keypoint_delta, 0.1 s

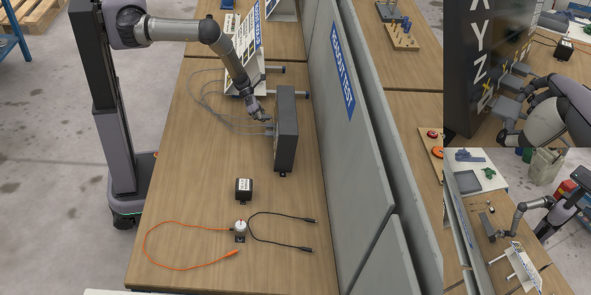R 180 1084 1259, 59 81 -7, -9 -2 -100, 14, tips 14 21 91, 16 56 92, 5 37 53, -8 36 47. Base. Camera 1135, 0 71 71, 100 0 0

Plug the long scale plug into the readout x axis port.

R506498502493505482493505509t501519491i502481488m500500500r500500500
